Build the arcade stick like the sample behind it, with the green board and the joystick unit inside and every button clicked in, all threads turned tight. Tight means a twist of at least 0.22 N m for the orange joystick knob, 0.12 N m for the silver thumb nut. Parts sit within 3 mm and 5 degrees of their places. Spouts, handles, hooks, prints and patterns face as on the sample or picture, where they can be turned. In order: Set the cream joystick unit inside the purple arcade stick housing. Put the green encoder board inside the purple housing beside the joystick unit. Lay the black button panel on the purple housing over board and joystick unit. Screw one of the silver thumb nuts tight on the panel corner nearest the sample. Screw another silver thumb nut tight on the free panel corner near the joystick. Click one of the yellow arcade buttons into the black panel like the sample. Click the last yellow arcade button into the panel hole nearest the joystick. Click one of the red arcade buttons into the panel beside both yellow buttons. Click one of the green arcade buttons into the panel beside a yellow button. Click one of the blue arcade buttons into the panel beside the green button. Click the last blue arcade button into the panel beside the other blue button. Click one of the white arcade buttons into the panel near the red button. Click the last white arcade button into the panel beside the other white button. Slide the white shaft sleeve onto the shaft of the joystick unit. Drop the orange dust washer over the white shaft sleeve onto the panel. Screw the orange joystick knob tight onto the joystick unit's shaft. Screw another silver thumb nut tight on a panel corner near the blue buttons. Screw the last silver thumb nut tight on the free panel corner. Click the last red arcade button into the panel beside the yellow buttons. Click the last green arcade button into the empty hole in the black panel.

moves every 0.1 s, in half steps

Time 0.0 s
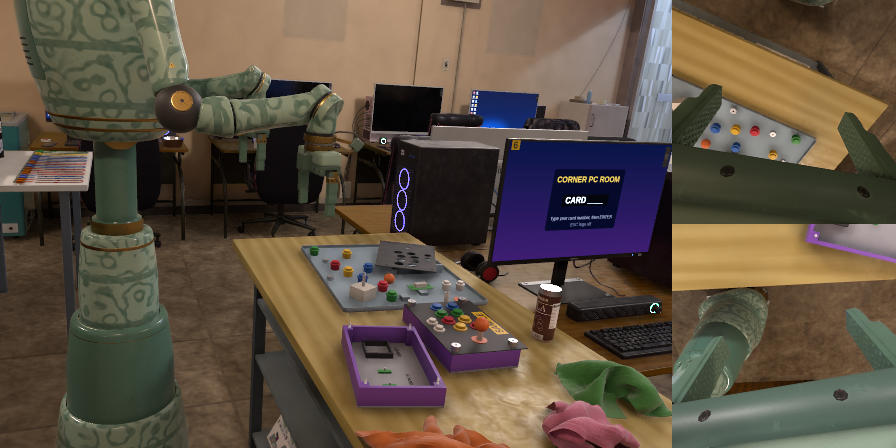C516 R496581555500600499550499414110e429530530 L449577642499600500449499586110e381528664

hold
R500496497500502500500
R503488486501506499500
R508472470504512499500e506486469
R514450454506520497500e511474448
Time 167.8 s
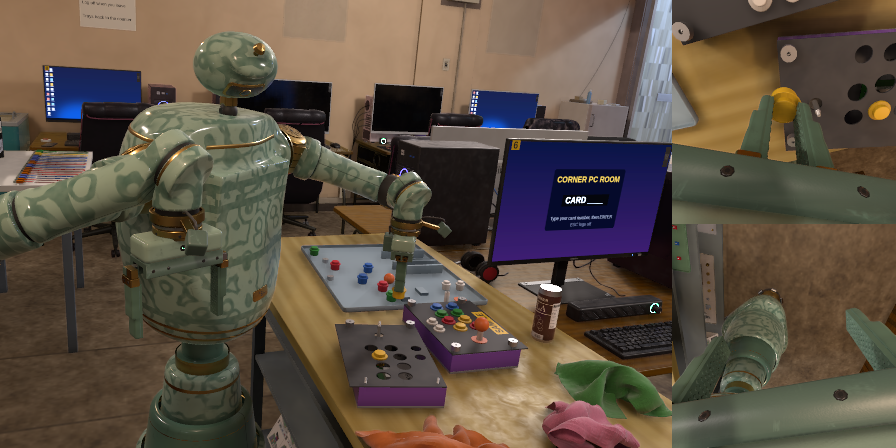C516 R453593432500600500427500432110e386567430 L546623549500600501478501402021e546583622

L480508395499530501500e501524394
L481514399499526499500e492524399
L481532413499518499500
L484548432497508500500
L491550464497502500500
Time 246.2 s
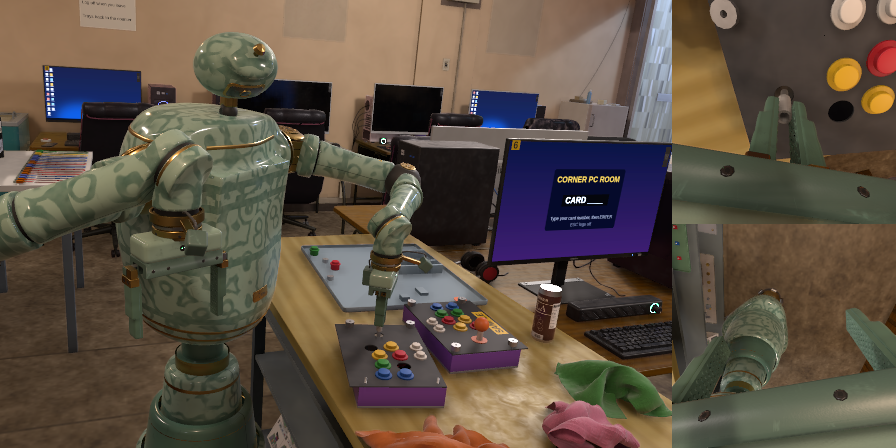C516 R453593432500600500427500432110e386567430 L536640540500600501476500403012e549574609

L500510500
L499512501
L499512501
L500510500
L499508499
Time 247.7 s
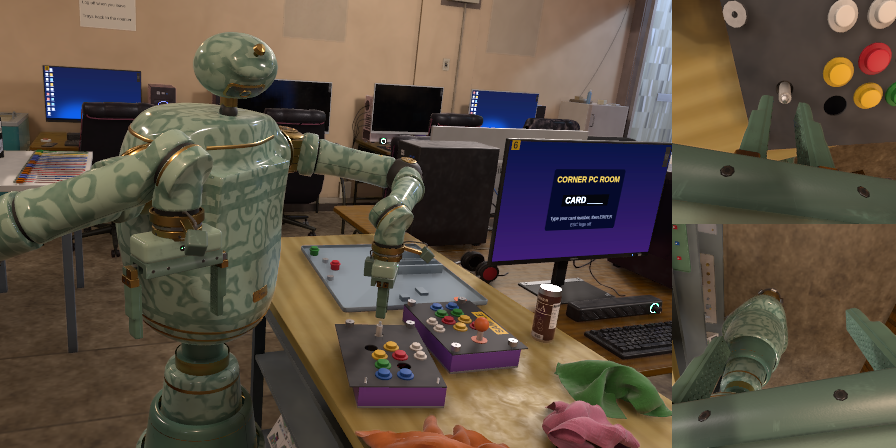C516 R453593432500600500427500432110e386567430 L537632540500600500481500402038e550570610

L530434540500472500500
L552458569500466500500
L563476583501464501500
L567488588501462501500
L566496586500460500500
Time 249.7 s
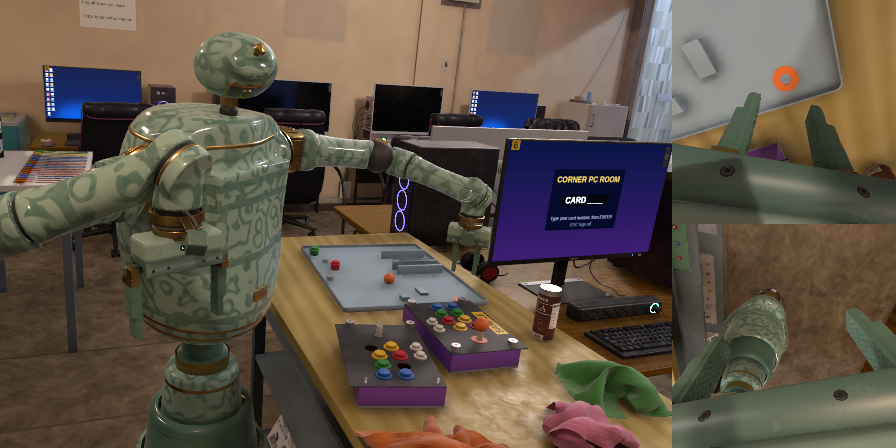C516 R453593432500600500427500432110e386567430 L600639624499600501596501473044e536564654

L499576499500488497500
L499550496
L499524496500500500500
hold
hold
hold
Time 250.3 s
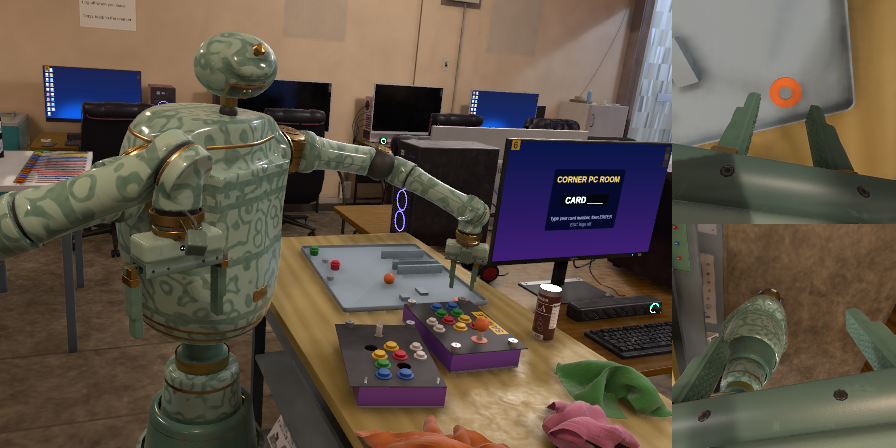C516 R453593432500600500427500432110e386567430 L600648624500600501597500477044e537569651

L501518501
L501538501
L501540499
L501530501
L500516500
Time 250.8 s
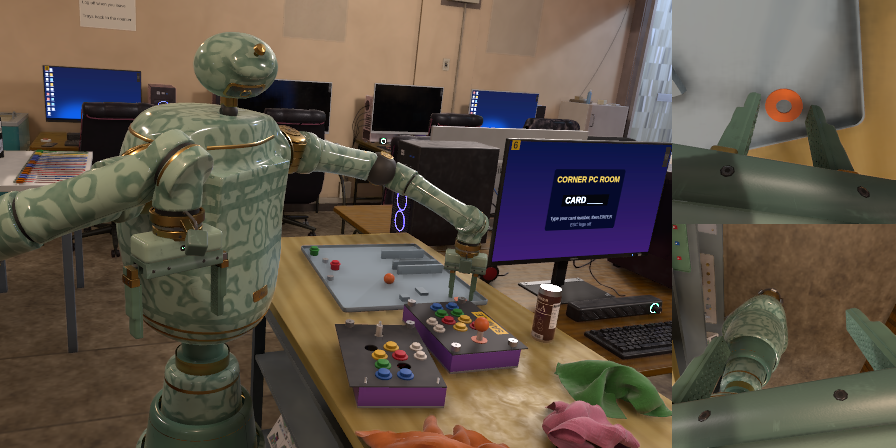C516 R453593432500600500427500432110e386567430 L600656625500600501597500476044e538573648

hold
hold
L500500500500500500460
L500500500500500500460
L500500500500500500490
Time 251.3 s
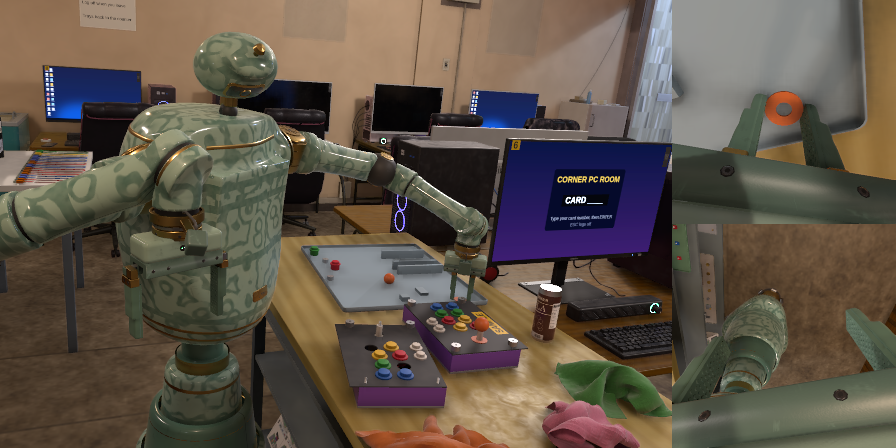C516 R453593432500600500427500432110e386567430 L600657624500600501597500476033e538573648

L500500500500500500490
L500500500500500500490
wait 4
L500476500
L500448500
L499422501
L497402500
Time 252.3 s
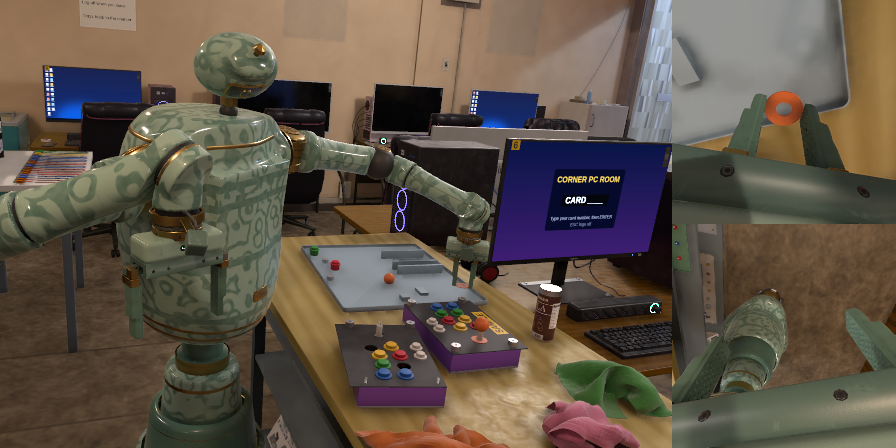C516 R453593432500600500427500432110e386567430 L600644624500600501597500477033e537569652

L496394496500504500500e490454521
L488400487501510501500e493458515
L467426460500522503500e493470513
L446456432500534503500
L435478418501542501500
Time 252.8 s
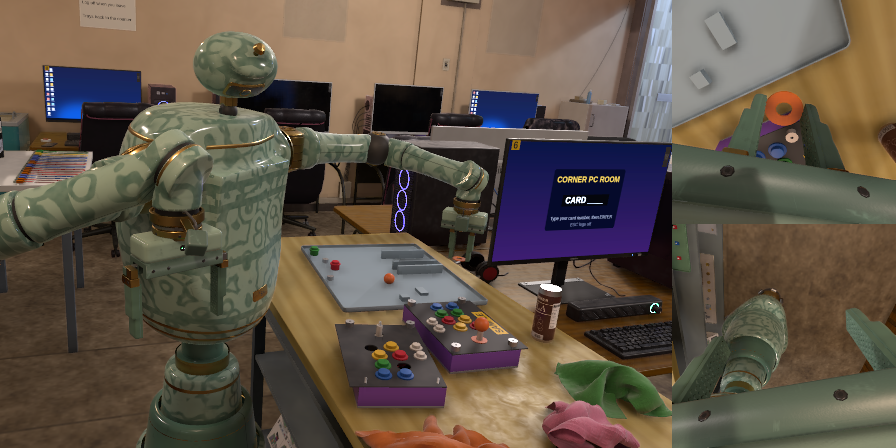C516 R453593432500600500427500432110e386567430 L592624613500600501591500458033e535560656

L433490412500546500500
L433496412499548501500
L433500412499548501500
L430502412499550501500
L430500412500552503500
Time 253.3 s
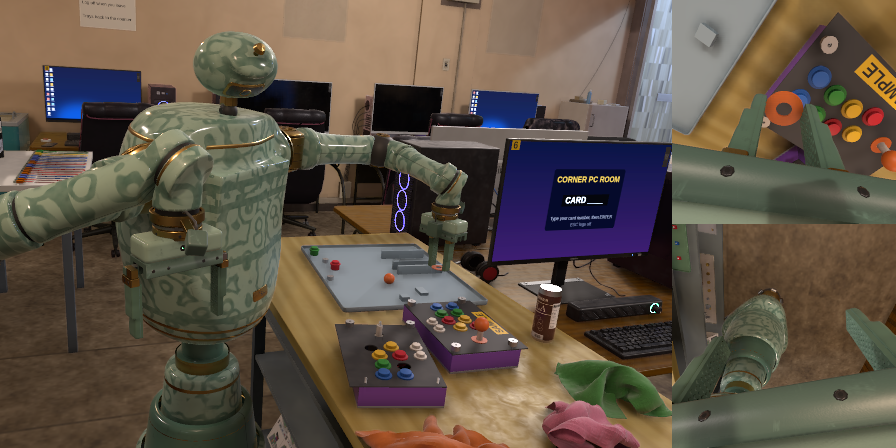C516 R453593432500600500427500432110e386567430 L574623589501600501562500422033e538560652

L431500414500552503500e528498454
L434500414499550501500
L434500414500550500500
L431500414500550500500
L431500414499548501500
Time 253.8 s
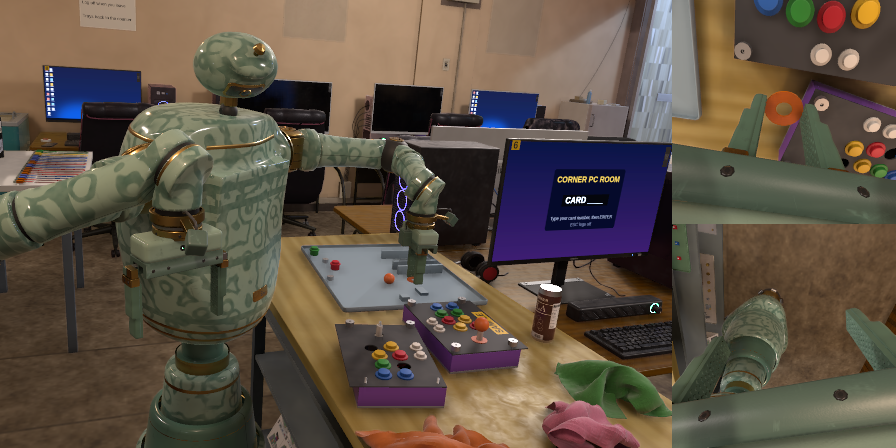C516 R453593432500600500427500432110e386567430 L555623565500600501518501402033e545561637

L433500415499544501500
L433504415499542501500
L435512418499538501500
L444530427500526500500
L455546441499514499500
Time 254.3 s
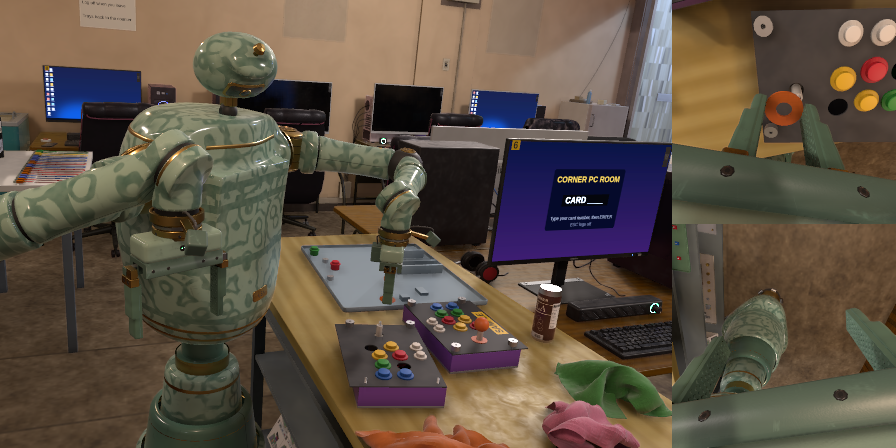C516 R453593432500600500427500432110e386567430 L539627544500600501486501401033e551564614

L474546467497506500500
L492538491
L500522503
hold
hold
hold
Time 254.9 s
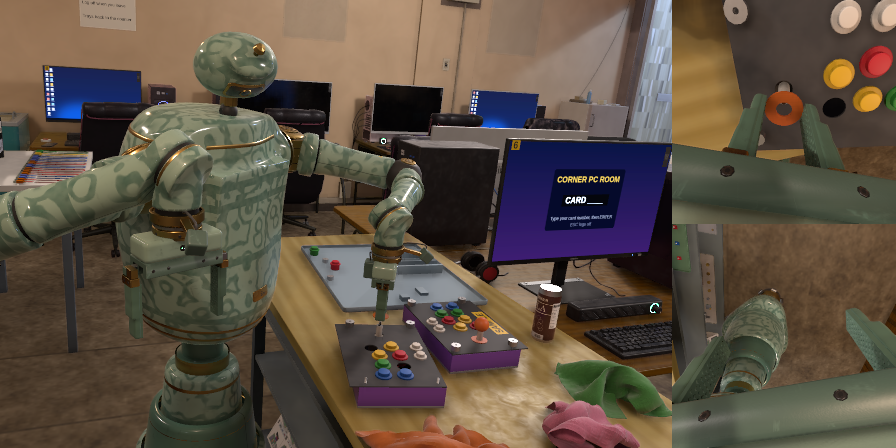C516 R453593432500600500427500432110e386567430 L536635540500600500483500401033e550570610

L501502501
L501508501499500499500
L500510500
L499510501499500499500
L499510501497500497500
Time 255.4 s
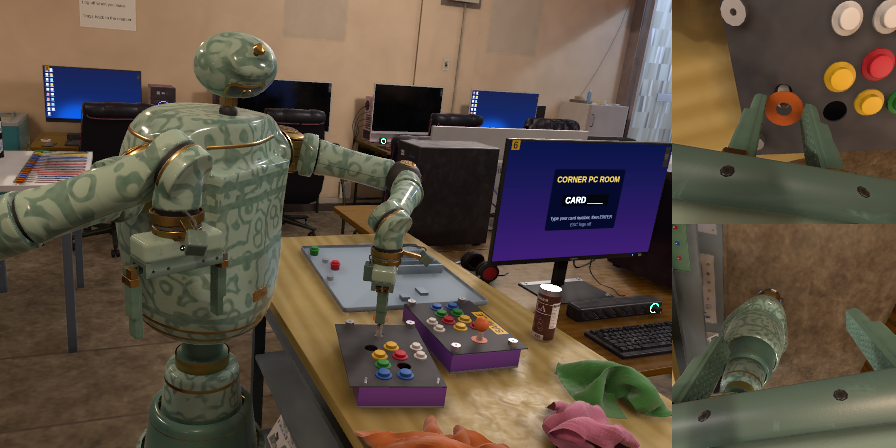C516 R453593432500600500427500432110e386567430 L536637540501600499483499401033e550572610

L500510500
L500510500
L500510500
L497510500
L497510500
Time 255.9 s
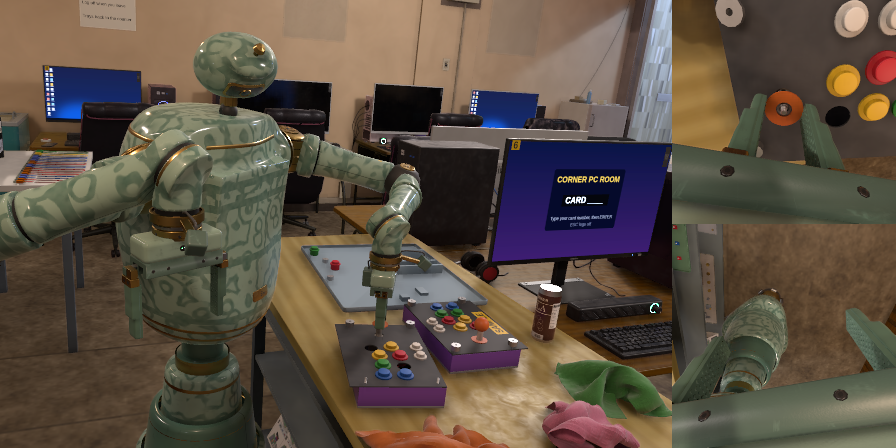C516 R453593432500600500427500432110e386567430 L536640540502600498483499401033e549574610

L499510501
L501510501
L501512501
L500510500
L500510500
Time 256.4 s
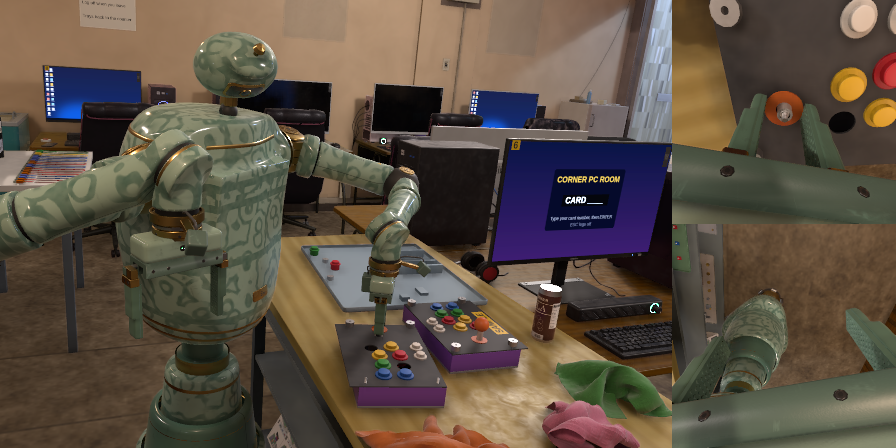C516 R453593432500600500427500432110e386567430 L536643540502600498483499401033e549576610

L500510500
L499510501
L499510501
L500506500
hold
